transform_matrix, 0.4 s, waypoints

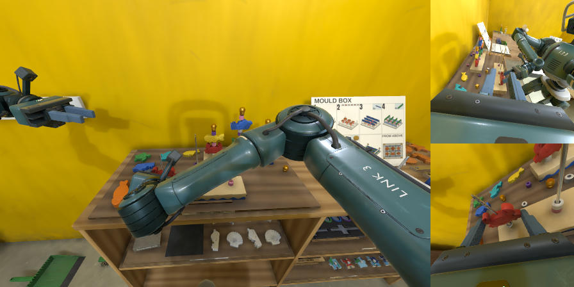R 448 134 99, 86 16 -48, -1 -95 -33, 77. L 509 333 272, -11 -98 -16, -99 11 0, 27. Base. Camera 119 -5 409, 86 -4 -52, -5 -100 0
right matrix: 0.503 -0.008 0.864 0.448 -0.286 -0.945 0.158 0.134 0.815 -0.327 -0.478 0.099; gripper: 0.077
left matrix: -0.021 -0.994 -0.106 0.509 -0.156 0.108 -0.982 0.333 0.987 -0.004 -0.158 0.272; gripper: 0.027
base: 0.000 0.000 0.000

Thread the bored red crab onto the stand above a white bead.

right matrix: 0.504 -0.008 0.864 0.448 -0.286 -0.945 0.158 0.134 0.815 -0.327 -0.479 0.080; gripper: 0.089
